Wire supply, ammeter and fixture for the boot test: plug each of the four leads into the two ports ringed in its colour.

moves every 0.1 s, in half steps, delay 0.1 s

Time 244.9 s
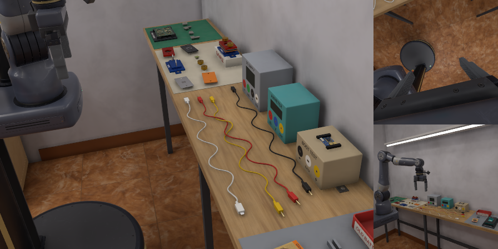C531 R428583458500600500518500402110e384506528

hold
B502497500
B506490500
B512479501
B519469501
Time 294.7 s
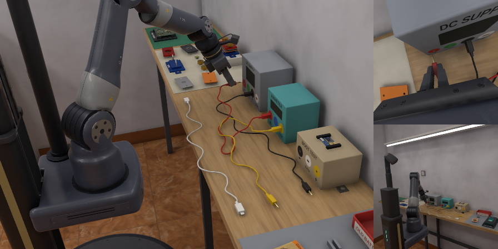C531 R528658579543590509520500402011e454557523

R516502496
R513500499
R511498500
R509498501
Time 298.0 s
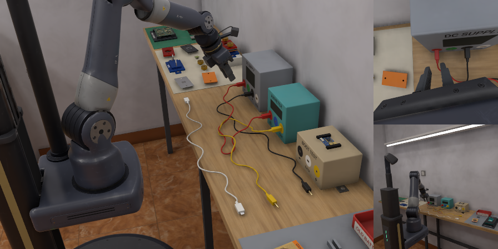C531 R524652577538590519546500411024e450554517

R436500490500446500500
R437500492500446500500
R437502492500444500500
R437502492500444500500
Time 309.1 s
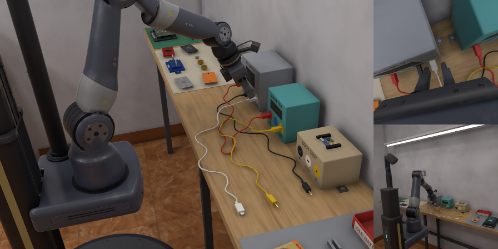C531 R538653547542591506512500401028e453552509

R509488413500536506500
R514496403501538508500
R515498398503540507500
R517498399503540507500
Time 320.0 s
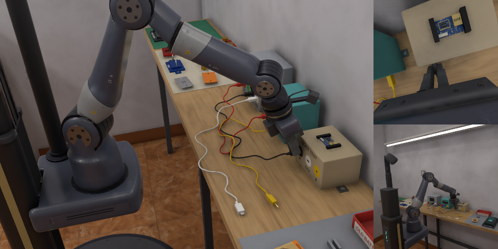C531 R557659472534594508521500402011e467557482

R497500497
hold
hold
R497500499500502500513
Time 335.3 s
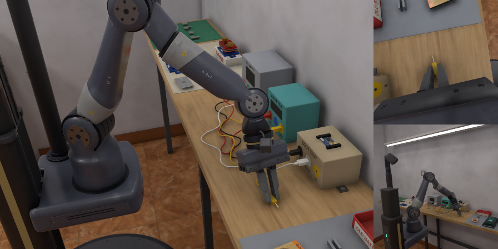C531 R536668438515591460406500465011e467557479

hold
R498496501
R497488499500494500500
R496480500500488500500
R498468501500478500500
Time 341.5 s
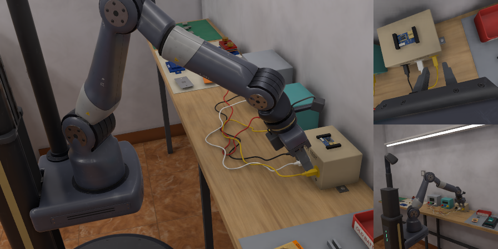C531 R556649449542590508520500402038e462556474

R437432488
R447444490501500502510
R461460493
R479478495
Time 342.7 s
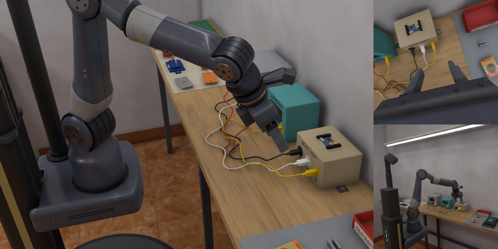C531 R540632446542591509520500402060e446549479

hold
hold
hold
hold
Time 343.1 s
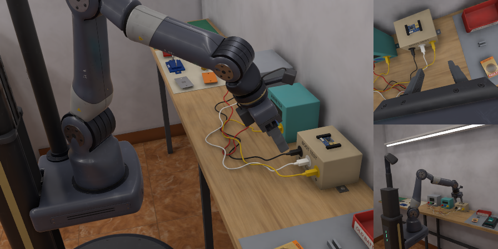C531 R540632446542591509520500402060e446549479

done
